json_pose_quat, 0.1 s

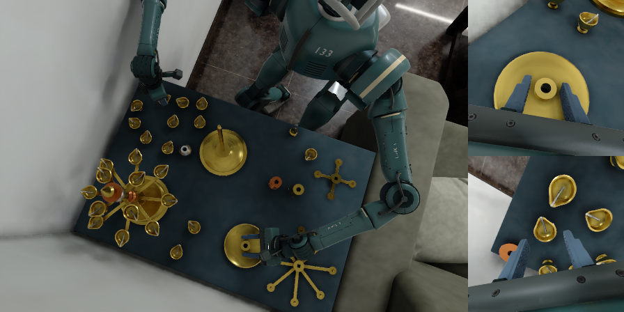R 496 -266 72, 0 -1 -100, 32 95 -1, 54. L 624 313 24, 59 -49 -64, -65 -76 -2, 45. Base. Camera 596 225 1120, -13 -15 -98, -74 68 0
{"right": {"position": [0.496, -0.266, 0.072], "rotation": [0.000, 0.164, 0.986, -0.004], "gripper": 0.054}, "left": {"position": [0.624, 0.313, 0.024], "rotation": [0.138, 0.850, -0.315, 0.398], "gripper": 0.045}, "base": [0.000, 0.000, 0.000]}

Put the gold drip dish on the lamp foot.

{"left": {"gripper": 0.006}}
